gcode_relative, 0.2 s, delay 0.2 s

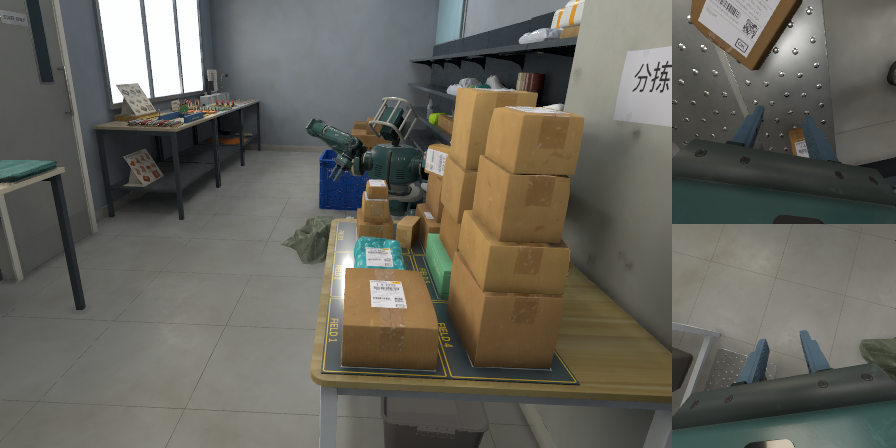R 385 -238 761, 31 -44 -84, -71 -70 10, 44. L 398 198 265, -4 -9 -100, -99 17 2, 55. Base. Camera 2495 503 1307, -89 -31 -34, -33 94 3

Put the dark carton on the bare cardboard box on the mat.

T1 G91 G1 X0.5 Y16.4 Z-36.0 A-0.7 B3.1 C7.3 S44.1
T2 G91 G1 X5.0 Y-2.1 Z2.7 A0.7 B0.1 C1.4 S54.6
